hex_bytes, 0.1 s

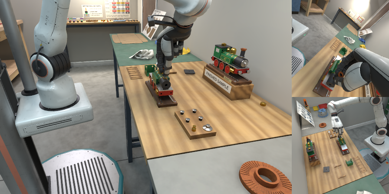R 82 262 706, 2 100 4, -23 -3 97, 7, tips 22 52 176, 33 80 178, 9 80 178, -14 61 79, -31 59 72. Base. Camera 1260, 0 48 88, 100 -1 0

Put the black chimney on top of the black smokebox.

8097F8822800800800FFF800800800800800800800800800800800800800800800800800800
